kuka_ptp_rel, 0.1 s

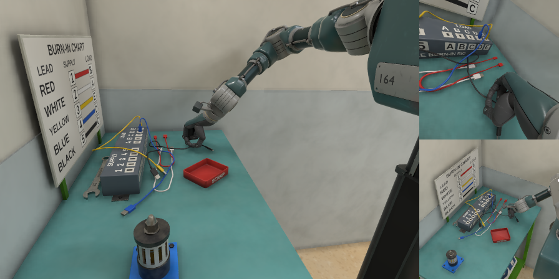R joints 47 83 -85 114 23 -59 116, 432 -412 832, 11 9 -99, 61 -79 0, 0, tips 18 38 107, 19 51 108, 6 45 63, -10 43 56, -22 42 51. Torso joints 736. Base. Camera 516 368 1194, -17 -91 -39, -98 17 4

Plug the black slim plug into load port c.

PTP_REL {A1 -0.08, A2 -0.65, A3 0.03, A4 -0.89, A5 -0.06, A6 0.23, A7 -0.10}
